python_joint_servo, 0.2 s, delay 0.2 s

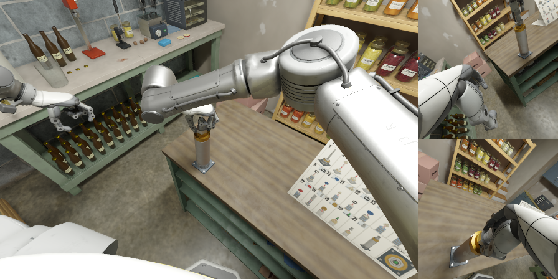R joints 103 -1 -94 82 87 -102 158, 554 180 245, 0 -2 -100, 55 -84 2, 32, tips 14 25 134, 26 73 135, 7 74 136, -11 45 62. L joints -32 86 28 107 109 -56 -30, 435 601 252, -4 -6 -100, -86 50 0, 37, tips 13 -14 128, 16 -88 129, 7 -47 80, -11 -43 71. Torso joints 873. Base. Camera 130 29 708, 62 18 -76, 28 -96 0
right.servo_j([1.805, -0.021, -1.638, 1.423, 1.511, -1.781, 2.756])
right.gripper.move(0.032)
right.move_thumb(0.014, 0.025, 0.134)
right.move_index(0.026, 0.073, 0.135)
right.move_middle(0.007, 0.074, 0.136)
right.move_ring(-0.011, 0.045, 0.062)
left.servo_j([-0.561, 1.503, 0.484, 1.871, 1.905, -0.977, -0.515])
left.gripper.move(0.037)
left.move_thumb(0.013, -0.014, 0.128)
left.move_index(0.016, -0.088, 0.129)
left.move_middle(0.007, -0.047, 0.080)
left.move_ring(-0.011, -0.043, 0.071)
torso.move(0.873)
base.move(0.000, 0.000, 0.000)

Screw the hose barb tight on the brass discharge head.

right.servo_j([1.815, -0.051, -1.637, 1.350, 1.584, -1.807, 2.815])
right.gripper.move(0.035)
right.move_thumb(0.014, 0.023, 0.134)
right.move_index(0.026, 0.075, 0.135)
right.move_middle(0.007, 0.075, 0.136)
right.move_ring(-0.011, 0.045, 0.063)
left.servo_j([-0.564, 1.502, 0.489, 1.873, 1.905, -0.979, -0.514])
left.move_ring(-0.011, -0.044, 0.070)
torso.move(0.872)
